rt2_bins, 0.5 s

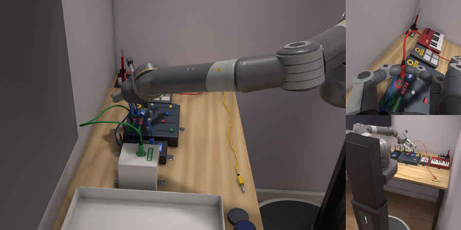R 758 54 940, 41 -70 -59, -82 -57 11, 6, tips 0 -16 158, 30 121 160, 0 13 160, -30 127 155. Base. Camera 436 1126 1564, 13 -83 -54, -98 -18 4

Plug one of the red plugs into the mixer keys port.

0 131 133 113 128 127 129 255 128 128 128 128 128 128 128 128 128 128 128 128 128 128 128
